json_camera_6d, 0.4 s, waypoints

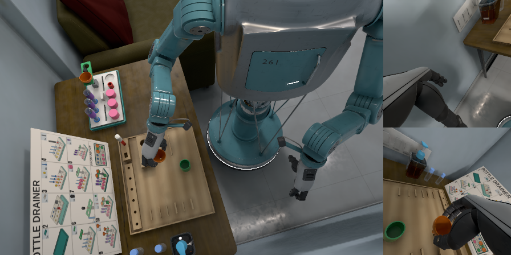R -117 98 881, 8 39 92, -57 77 -28, 42, tips 15 16 125, 24 73 125, 6 73 125. L 325 157 818, 6 11 99, -3 -99 11, 96, tips 15 12 123, 21 -106 124, 4 -106 125. Base. Camera 1717, -7 -39 -92
{"right": {"position": [-0.117, 0.098, 0.881], "rotation": [0.820, 0.498, -0.281, -0.567, 0.774, -0.281], "gripper": 0.042, "thumb": [0.015, 0.016, 0.125], "index": [0.024, 0.073, 0.125], "middle": [0.006, 0.073, 0.125]}, "left": {"position": [0.325, 0.157, 0.818], "rotation": [-0.997, 0.036, 0.061, -0.029, -0.993, 0.114], "gripper": 0.096, "thumb": [0.015, 0.012, 0.123], "index": [0.021, -0.106, 0.124], "middle": [0.004, -0.106, 0.125]}, "base": [0.000, 0.000, 0.000]}

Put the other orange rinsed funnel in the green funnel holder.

{"right": {"position": [-0.197, 0.012, 0.903], "rotation": [0.814, 0.510, -0.279, -0.577, 0.766, -0.283], "gripper": 0.028, "thumb": [0.016, 0.023, 0.123], "index": [0.023, 0.070, 0.125], "middle": [0.006, 0.069, 0.124]}, "left": {"position": [0.326, 0.157, 0.818], "rotation": [-0.997, 0.036, 0.062, -0.029, -0.993, 0.115], "gripper": 0.096, "thumb": [0.015, 0.012, 0.123], "index": [0.021, -0.106, 0.124], "middle": [0.004, -0.106, 0.125]}, "base": [0.000, 0.000, 0.000]}
